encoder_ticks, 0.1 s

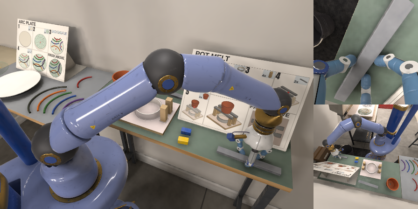R joints 23 52 2 68 -2 61 -54, 593 -202 15, -1 -1 -100, 84 54 -1, 34, tips 0 -26 146, 21 12 146, -21 13 145. Torso joints 507. Base. Camera 131 -397 606, 36 67 -65, 87 -49 -3
2308,2640,2070,2822,2030,2742,1437,34,0,-26,146,21,12,146,-21,13,145,507,0,0,2048

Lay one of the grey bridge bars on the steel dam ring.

2307,2639,2070,2822,2030,2741,1437,13,0,-17,142,10,6,139,-11,6,140,507,0,0,2048
